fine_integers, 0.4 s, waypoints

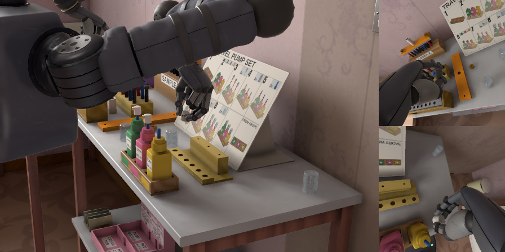R 396 -129 1009, -19 24 -95, 41 -86 -30, 11, tips 15 32 124, 24 57 126, 6 58 125, -10 43 56, -22 42 51. L 444 316 1074, -2 0 -100, -100 4 2, 0, tips 33 -78 95, 29 -110 121, 5 -41 64, -10 -38 59, -22 -37 55. Base. Camera -430 -1013 1413, 65 68 -34, 73 -68 1
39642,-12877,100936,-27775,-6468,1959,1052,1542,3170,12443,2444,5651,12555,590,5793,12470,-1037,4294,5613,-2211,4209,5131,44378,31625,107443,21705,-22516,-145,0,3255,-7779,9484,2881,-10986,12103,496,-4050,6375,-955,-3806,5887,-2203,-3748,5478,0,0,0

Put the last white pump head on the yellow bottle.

35433,-10055,101580,-27705,-3012,3163,0,1676,3996,12229,2316,5130,12370,646,5515,12398,-1066,4231,5659,-2172,4209,5138,44405,31621,107471,21705,-22517,-136,0,3309,-7849,9468,2886,-10989,12100,497,-4052,6365,-964,-3760,5899,-2166,-3766,5518,-18,0,-1
